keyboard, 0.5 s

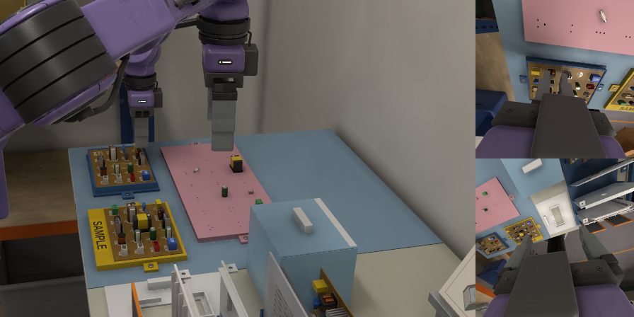R -8 369 861, 0 100 0, 9 0 -100, 94. L -185 620 1356, 0 100 0, 21 0 -98, 21. Base. Camera 1484, 2 44 90, 100 -4 0

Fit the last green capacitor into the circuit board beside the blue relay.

L> d98 s76 e46 z5
